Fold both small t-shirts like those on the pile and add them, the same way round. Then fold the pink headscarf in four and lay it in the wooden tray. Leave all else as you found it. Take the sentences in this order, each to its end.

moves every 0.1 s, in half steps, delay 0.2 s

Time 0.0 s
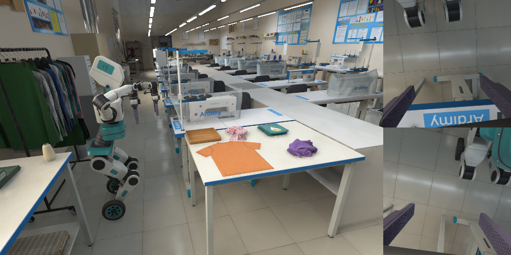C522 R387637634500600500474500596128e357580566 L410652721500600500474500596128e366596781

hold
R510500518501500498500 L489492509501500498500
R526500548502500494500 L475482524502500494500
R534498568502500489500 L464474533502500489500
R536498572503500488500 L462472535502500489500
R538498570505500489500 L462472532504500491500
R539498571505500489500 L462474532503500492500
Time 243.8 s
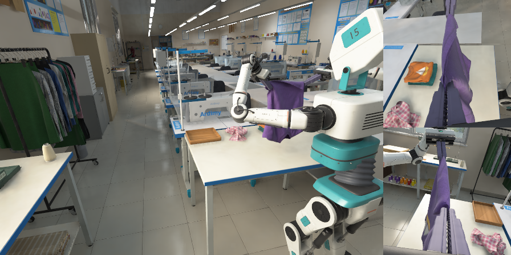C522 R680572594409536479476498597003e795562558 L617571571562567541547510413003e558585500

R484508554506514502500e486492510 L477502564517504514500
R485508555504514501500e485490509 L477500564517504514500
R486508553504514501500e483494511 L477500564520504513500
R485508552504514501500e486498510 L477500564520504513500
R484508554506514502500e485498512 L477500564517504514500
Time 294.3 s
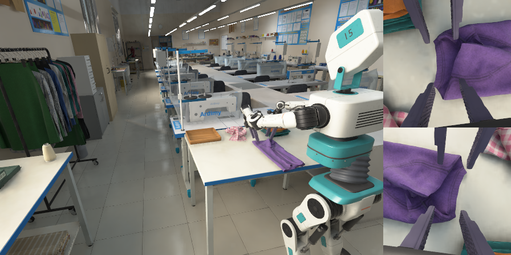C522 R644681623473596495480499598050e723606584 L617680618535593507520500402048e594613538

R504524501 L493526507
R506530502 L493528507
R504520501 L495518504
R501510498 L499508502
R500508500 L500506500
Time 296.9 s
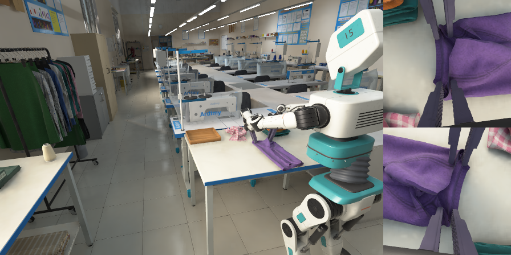C522 R644687621473596495480499598017e724609584 L617686617535593508520501402015e595616538

R504510493 L499510490
R504510493
R504510493 L500510493
R504510493 L499510490
R504510493 L499510490
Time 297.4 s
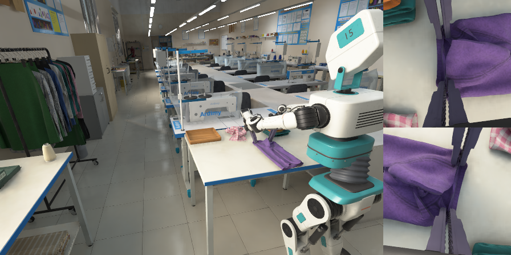C522 R645686620472596496480499598006e727609584 L617686616535593508520500402006e593617536

R504510493 L498510492
L499510494
hold
hold
R504484493 L500482493
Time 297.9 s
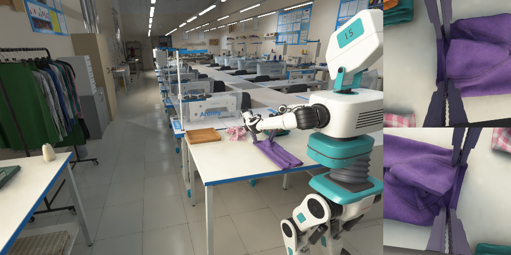C522 R645686619472596496480499598006e728609584 L617686615535593508520500402006e592618535

R505458489 L500456488500500500500
R503444488500500500495 L503440485501500498495
R504442483502500501500 L503440481501500498500
R504446479 L504444479501500498500
R505448474 L506446473501500496500
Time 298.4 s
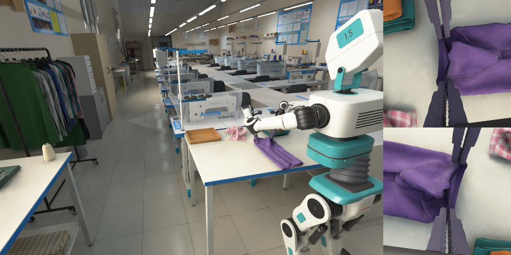C522 R646679617472596495480499598005e731606586 L618678613536593508520501402005e587617533

R506452468500500500500 L506450466
R508454462 L508454459501500498500
R509458461 L510456456501502498500
R507462457500500500500 L508460455
R509466453 L509464451499500497500
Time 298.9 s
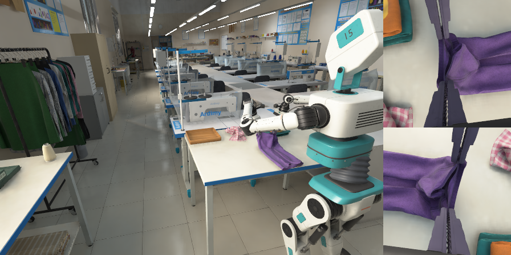C522 R648664608472596497480497598003e738600587 L620662603537592510520502402003e578616526

R511468450499500502500 L511468447501500496500
R511472447499500502500 L511472447
R509478446 L512476446499500497500
R509482446500500500500 L511480443e482510466
R510484444 L511484443499502497500
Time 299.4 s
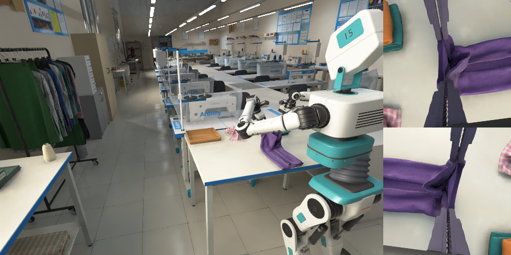C522 R650655594470595498480496598003e744596588 L622653589539591511520503402003e569616517

R511486443 L512488441499502497500
R511490443500498500500 L511490440499500497500
R511496443 L511494440501500498500
R511500443500500500500 L512500441
R511504443 L514504439499500497500
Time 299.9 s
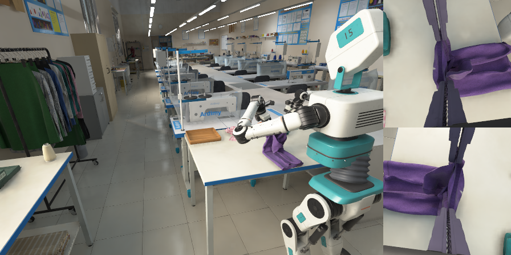C522 R653651578470595499480495598003e748594588 L625649573541591512520504402003e564618507

R511506443499500502500 L512506438
R511508443 L511508440499502497500
R513512444500500500500 L511512443502502497500
R511516443 L511516443
R510520444502500501500 L511522443501500498500
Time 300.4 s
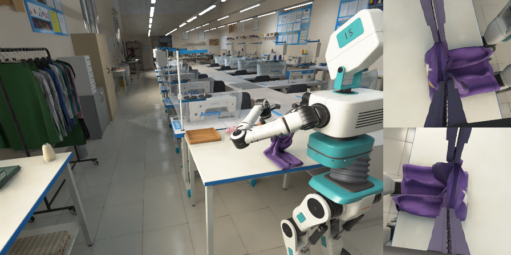C522 R656652564469595499480495598003e748595588 L629650558542590513520505402003e558619494

R510526449 L510528444499500497500
R509530451e484514499 L510532449499500497500
R508534452 L509534453501500498500
R508536455502500501500 L509538453501500498500
R509540461 L507544457501500498500
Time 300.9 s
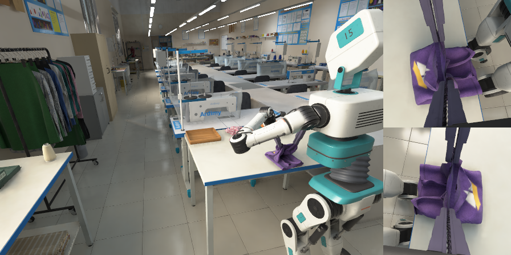C522 R659659548468595500481493598003e745599587 L632658541544589514520506402003e555618478

R509546465 L507548464502500497500
R507550471 L505552470
R505552477501500503500 L504554476501500498500
R503554485 L503558485501500498500
R502554489502500501500 L503556488501500498500
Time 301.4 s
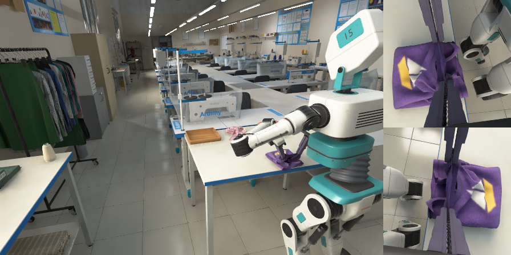C522 R661672538468595501480493598003e741608586 L634671531546587516521507402003e554614465

R502534494 L500534493501500498500
L498512496
L498502499
hold
R500500500500500500510 L499500502500500500510
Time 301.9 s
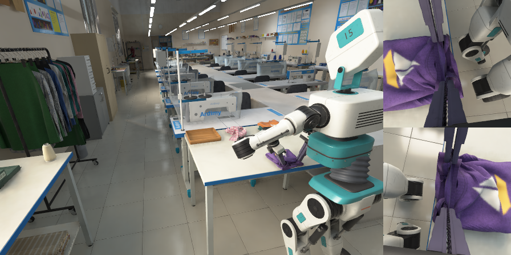C522 R662681536467594502480491598003e742615583 L634681529547587516520507402003e554615460

R500500500498500499505 L500500500500500500504
R501500498496500499509 L500500500497500501508
R500500500496500499500 L501500498496500499500
R499500497496500499505 L501500498496500499504
L502498497496500499500
R501500496496500499500 L502498494494500498515
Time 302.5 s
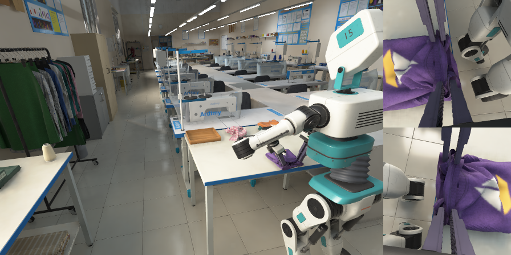C522 R662680536467594499480494598012e743615583 L634681529547587515520506402012e555616461

R504498483488500497500 L503498485488500497500
R507496471477500495505 L506496473479500496500
R507494464470500495500 L507494464472500496500
R508492462470500495507e516496501 L509490461470500495507
R507476476479500496500 L497476472476500493500
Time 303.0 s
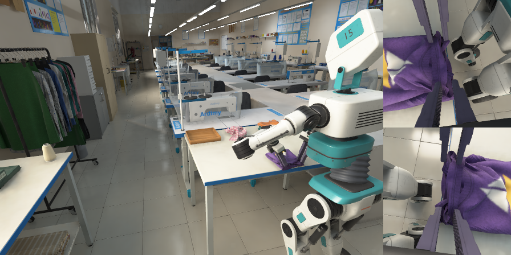C522 R663680532469595490480505598023e745615583 L635680525549587506520495402020e555617463

R503458492489500498508 L480460487483500496504
R499444504 L461446498489500498500
R497440512498500499512 L448440502493502500503
R496454517501508496500 L445454507499502502500
R495476518504518491513 L451474513504500501503
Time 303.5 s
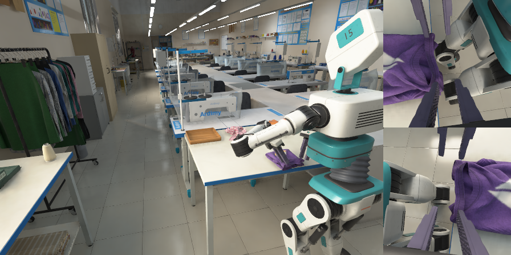C522 R664671528472593474481521596038e747610584 L632671519553584489520475405031e553613465

R491490518506524487500 L456486519509500501500
R488494518506526487513 L456490524511500502503
R487494520506528487500 L456492526511500502500
R484494521505528484513 L456492531509500504500
R480494523505526484500 L457494536509502504500
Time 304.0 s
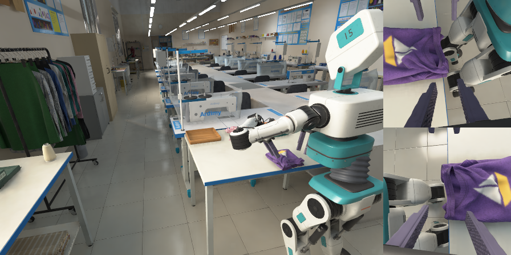C522 R662664533477595482499519598076e740605586 L618663523551585493520480404040e551603460

R477494523506526487513 L456494541511502502505
R476496522506528487500 L457494544511500502500
R473498523506528487513 L458496549509500504503
R467498524506526487500 L459498552509500504500
R466498526506526487513 L458498556511500502503
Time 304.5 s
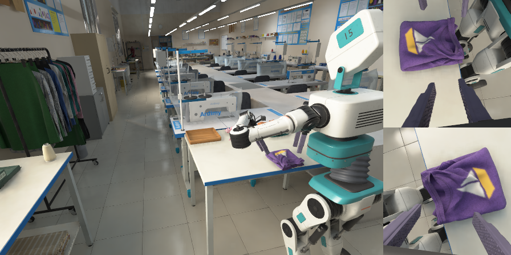C522 R656662539486599492527512596102e727601586 L606661533549587501520489403045e550602461

R465498525506526487500 L460498560511500502500
R465500525506526487500 L464498562509500504500
R476500518504518491500 L474500543507500504500
hold
hold
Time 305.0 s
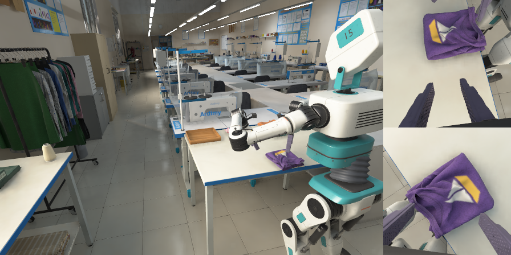C522 R647662545498600499551502586128e713598583 L595660549548588508519499402051e552610470

hold
hold
R499522502
R498542503
R499548504
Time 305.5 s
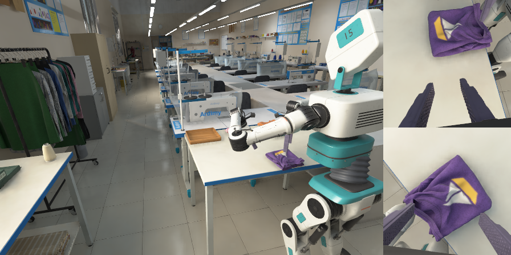C522 R646662546500600500554500584128e712597582 L593661551547588509519500402051e552610471

R498546506
R501548506
R499548504
R499548504
R499544504
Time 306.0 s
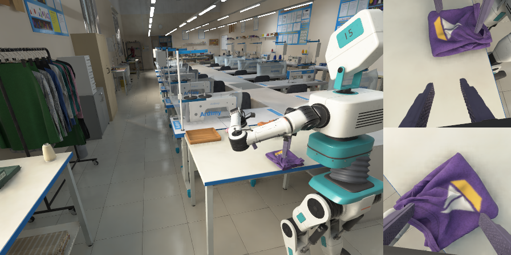C522 R646674548500600500554500584128e712603582 L593661551546588509519500402051e552610471

R501526503
R500508500
hold
hold
hold
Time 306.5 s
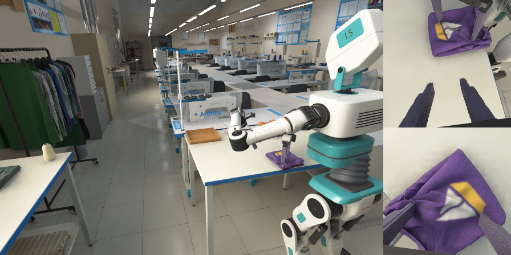C522 R646683548500600500554500584128e713608581 L593661551546588509519500402051e552610471

R500502500
hold
hold
R500502500
R500504500
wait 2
R501502503500498500500
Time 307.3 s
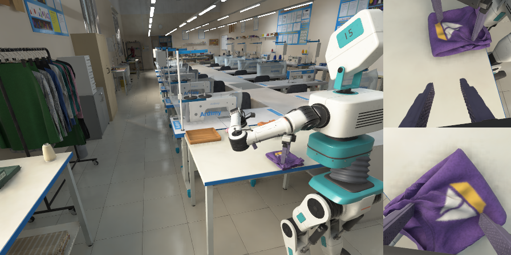C522 R645684548500600500554500584128e713608580 L593661551546588509519500402051e552610471

R502502508500490500500
R503502517500482500500
R505502522500478500500
R503502524500478500500
R503504524502478501500
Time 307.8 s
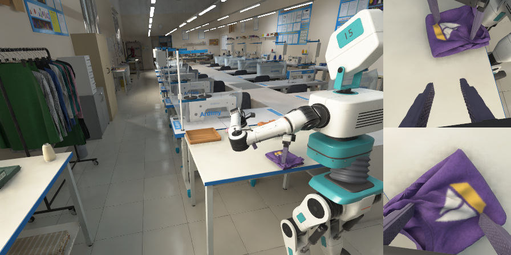C522 R646684551500600500545501589128e714607581 L593661551547588509519500402051e552610471

R503504524502476501500
R503504524501476498500
R503504524501478498500
R503504521500476500500
R505504522500478500500
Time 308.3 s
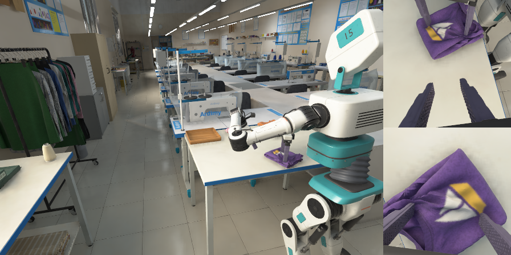C522 R647685557500600500525500597128e717606582 L593661551546588509519500402051e552610471

R503504517500486500500
hold
hold
R500502500503500499500
R502502501503498499500
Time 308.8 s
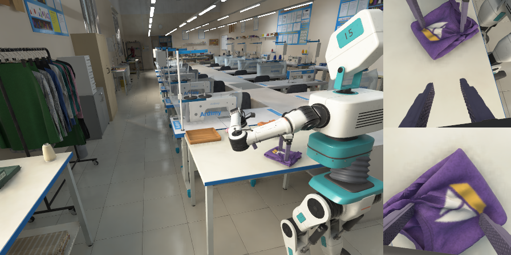C522 R647685561499600499511501599128e718605583 L593661551546588509519500402051e552610471

R506502506501486498500
R509504511500474500500
R510504514500468500500
R512504515501466498500
R512504515501466498500
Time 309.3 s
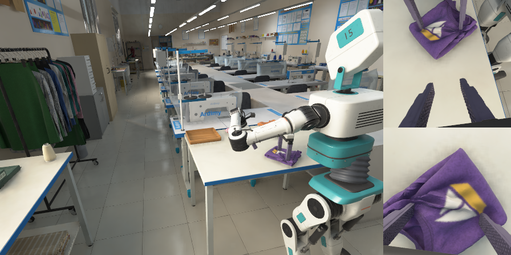C522 R649685562499600499498501600128e719604584 L593661551547588509519500402051e552610471

R512504515502466501500
R512504515502466501500
R512504515501466498500
R512504515501466498500
R513504513500466500500
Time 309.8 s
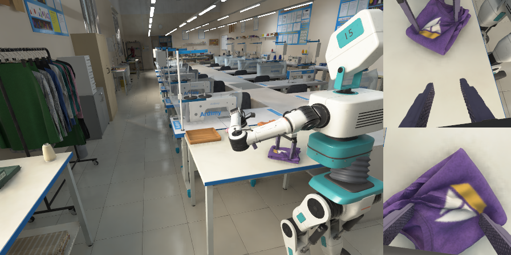C522 R651685566499600499466500594128e723602585 L593660551546588509519500402051e552610471

R513504513500466500500
R512504515503466499500
R512504515503466499500
R513506513500466500500
R513506513500466500500
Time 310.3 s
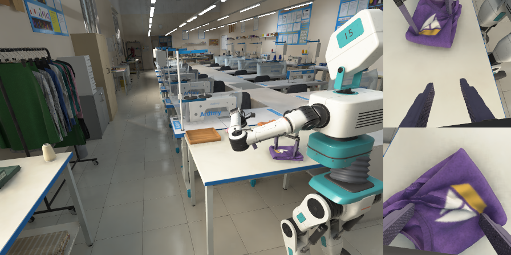C522 R654685570500600500438500578128e726600586 L593661551547588509519500402051e552610471

R513504513502468501500
R511504512502466501500
R511506512501466498500
R513506513501466498500
R513504513502466501500
